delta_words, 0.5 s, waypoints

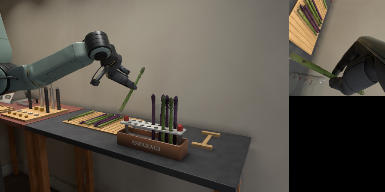R -52 117 843, 69 59 42, -50 -2 86, 0, tips 20 45 149, 21 71 150, 8 54 78, -13 51 69. Base. Camera 354, 0 18 98, 100 0 0

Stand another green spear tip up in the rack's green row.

R right 54 up 5 near 95 tipaway 12 cw 11 tipright 21 open 1t501507498i501494498m500500500r500499500 B500500500
